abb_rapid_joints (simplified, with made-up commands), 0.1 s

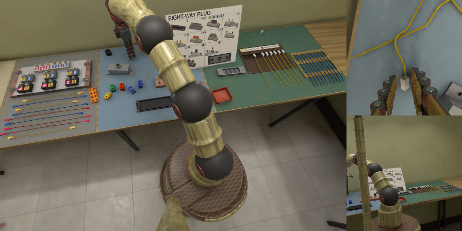R joints -3 46 15 49 0 69 -87, 817 39 40, 0 0 -100, -100 0 0, 25. Torso joints 29. Base. Camera 34 163 736, 37 -20 -91, -47 -88 0
MoveAbsJ [-2.8,46.3,14.5,49.1,0.0,69.5,-87.4], v10, fine, tool0;
g_MoveTo 24.5;
Set_torso [29.1];
Set_base [0.0,0.0,0.0];

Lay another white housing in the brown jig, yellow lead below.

MoveAbsJ [-2.8,46.7,14.9,49.3,-0.1,68.7,-87.2], v60, fine, tool0;
Set_base [0.0,0.2,0.0];
